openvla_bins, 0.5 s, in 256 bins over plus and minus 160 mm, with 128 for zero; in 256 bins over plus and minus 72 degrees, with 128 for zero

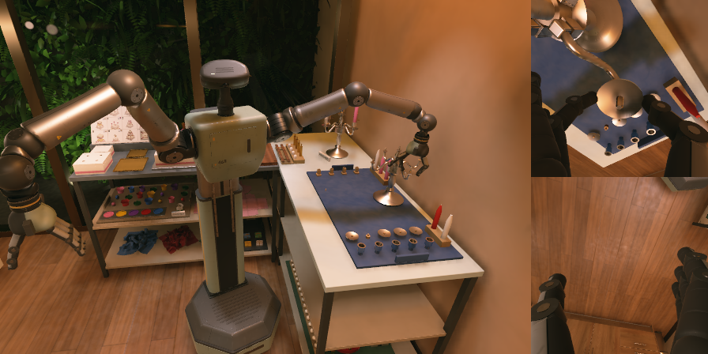R -550 195 790, -1 88 48, 89 -21 40, 126, tips 0 -75 145, 23 74 147, 0 74 147, -23 74 147. L 675 -31 1452, -6 86 51, 78 36 -51, 51, tips 0 35 145, 23 -91 138, 0 -33 146, -23 -91 138. Base. Camera 914, 1 -88 -48

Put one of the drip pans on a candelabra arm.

128 128 128 128 128 128 255 128 128 128 128 128 128 128 128 128 128 128 128 128 127 127 128 126 127 117 128 135 129 128 128 128 128 121 128 128 128 128 128 128 128
